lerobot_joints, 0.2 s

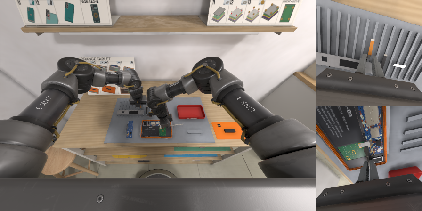R joints 88 -8 -124 87 -73 1 -85, 455 -66 34, 0 -28 -96, 100 1 0, 5. L joints 87 10 -120 72 -56 -1 -24, 607 135 35, 13 0 -99, 0 -100 0, 17. Torso joints 781. Base. Head 0 52. Camera 126 0 670, 61 0 -79, 0 -100 0
{"right_j1.pos": 88.0, "right_j2.pos": -8.2, "right_j3.pos": -123.7, "right_j4.pos": 86.9, "right_j5.pos": -72.9, "right_j6.pos": 1.1, "right_j7.pos": -85.0, "right_grip.pos": 5, "left_j1.pos": 87.2, "left_j2.pos": 9.7, "left_j3.pos": -120.5, "left_j4.pos": 72.5, "left_j5.pos": -56.5, "left_j6.pos": -0.7, "left_j7.pos": -24.4, "left_grip.pos": 15, "t1.pos": 780.9, "forward.pos": 0.0, "left.pos": 0.0, "turn_left.pos": 0.0, "pan.pos": 0.0, "tilt.pos": 52.0}

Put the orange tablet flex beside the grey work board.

{"right_j1.pos": 87.8, "right_j2.pos": -8.8, "right_j3.pos": -123.7, "right_j4.pos": 86.2, "right_j5.pos": -72.9, "right_j6.pos": 1.3, "right_j7.pos": -85.1, "right_grip.pos": 0, "left_j1.pos": 89.8, "left_j2.pos": 10.2, "left_j3.pos": -120.4, "left_j4.pos": 74.9, "left_j5.pos": -57.6, "left_j6.pos": 0.5, "left_j7.pos": -22.8, "left_grip.pos": 15, "t1.pos": 781.6, "forward.pos": 0.0, "left.pos": 0.0, "turn_left.pos": 0.0, "pan.pos": 0.0, "tilt.pos": 52.0}
